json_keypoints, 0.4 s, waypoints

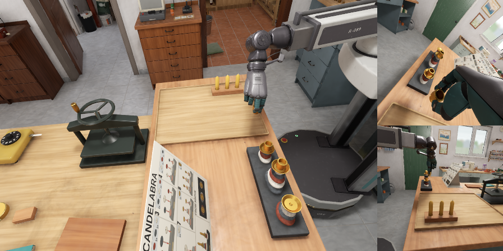R 529 299 993, 0 -1 -100, -3 100 -1, 20, tips 15 28 121, 24 63 123, 6 64 123, -8 28 64, -17 31 56. Base. Camera 650 913 1532, 17 -67 -72, -98 -15 -9
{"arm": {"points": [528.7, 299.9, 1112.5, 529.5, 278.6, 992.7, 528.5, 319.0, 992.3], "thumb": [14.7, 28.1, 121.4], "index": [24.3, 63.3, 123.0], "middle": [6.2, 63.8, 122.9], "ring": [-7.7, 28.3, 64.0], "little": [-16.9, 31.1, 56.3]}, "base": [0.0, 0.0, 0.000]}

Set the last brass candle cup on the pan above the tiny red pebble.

{"arm": {"points": [496.0, 459.8, 1138.9, 498.8, 447.2, 1019.0, 493.4, 471.7, 1018.9], "thumb": [17.1, 46.8, 115.3], "index": [22.3, 53.3, 120.4], "middle": [5.7, 53.2, 118.8], "ring": [-7.8, 28.3, 62.6], "little": [-16.3, 31.1, 57.5]}, "base": [-0.2, 0.1, 0.000]}
